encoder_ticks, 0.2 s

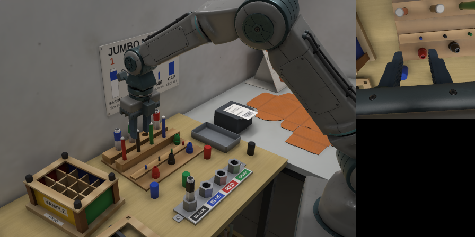R joints -14 36 -24 88 16 54 4, 639 -26 152, 9 -2 -100, -30 -95 -1, 36. Torso joints 512. Camera 204 667 652, 36 -79 -49, -91 -41 0
1891,2455,1780,3055,2227,2659,2089,36,512

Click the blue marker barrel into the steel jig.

1946,2549,1795,2897,2243,2718,2077,36,512
